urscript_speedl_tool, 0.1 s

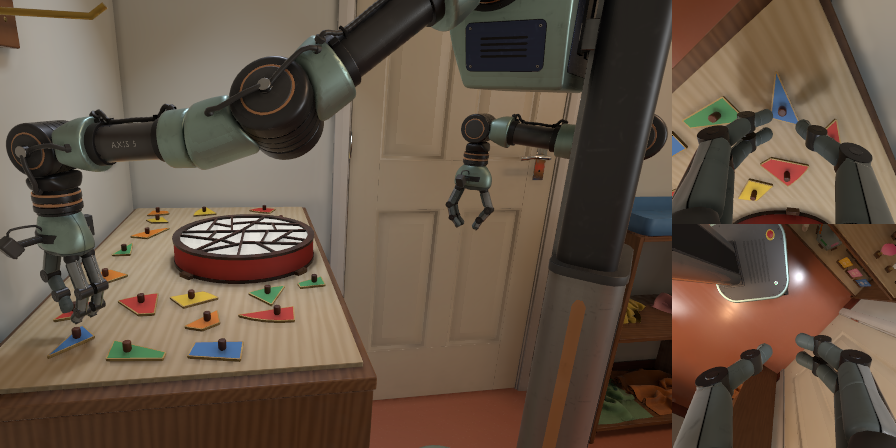R 346 307 1076, 0 100 0, -79 0 62, 25, tips 0 -22 146, 12 21 146, -12 21 146. L -376 319 590, 0 100 1, -89 0 46, 25, tips 0 22 146, 12 -20 146, -12 -20 146. Base. Camera 382, 1 29 96, 100 -3 0

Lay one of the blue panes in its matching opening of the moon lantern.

speedl(in_tool([0.000, 0.000, 0.000, 0.00, 0.00, 0.00]), a=5) # right
rq_move(204) # right
set_thumb([0.000, 0.000, 0.000]) # right
set_index([0.000, 0.000, 0.000]) # right
set_middle([0.000, 0.000, 0.000]) # right
speedl(in_tool([0.000, 0.000, 0.000, 0.03, 0.02, -0.04]), a=5) # left
rq_move(205) # left
set_thumb([0.000, 0.000, 0.000]) # left
set_index([0.000, 0.000, 0.000]) # left
set_middle([0.000, 0.000, 0.000]) # left
set_base([0.000, 0.000, 0.00])
